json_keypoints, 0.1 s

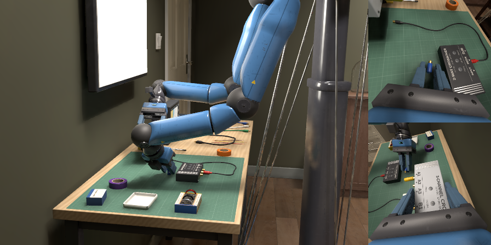R 506 -155 118, 13 77 -63, 99 -16 0, 75. L 423 43 23, -32 -66 -67, -90 44 -1, 24. Base. Camera 348 1521 481, 2 -98 -19, -100 -2 1
{"right": {"points": [491.4, -247.5, 193.1, 459.8, -147.6, 117.8, 553.2, -162.7, 118.1]}, "left": {"points": [461.5, 122.5, 104.2, 403.0, 52.4, 23.3, 442.5, 33.0, 23.5]}, "base": [0.0, 0.0, 0.000]}

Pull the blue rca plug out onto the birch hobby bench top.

{"right": {"points": [491.3, -247.8, 194.0, 464.6, -148.5, 119.0, 548.2, -162.0, 119.2]}, "left": {"points": [461.7, 122.5, 104.9, 414.1, 47.1, 23.9, 432.0, 38.3, 24.1]}, "base": [0.1, -0.2, 0.000]}
